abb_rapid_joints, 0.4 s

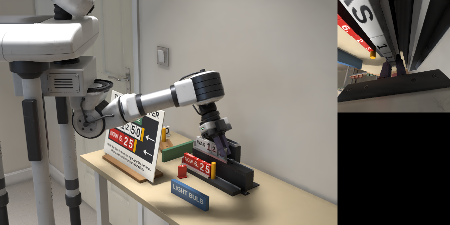R joints 10 108 -107 110 -96 99 -31, 670 213 101, 36 -46 -81, 78 62 0, 13. Torso joints 673. Base. Camera 514 -1330 753, -3 95 -31, 100 3 0
MoveAbsJ [9.5,108.3,-106.9,109.9,-96.5,99.3,-31.3], vmax, fine, tool0;
g_MoveTo 13.0;
Set_torso [672.7];
Set_base [0.0,0.0,0.0];

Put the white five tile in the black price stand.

MoveAbsJ [8.4,108.0,-107.0,109.7,-96.2,99.6,-30.4], vmax, fine, tool0;
g_MoveTo 28.0;
Set_base [-0.1,0.2,0.0];
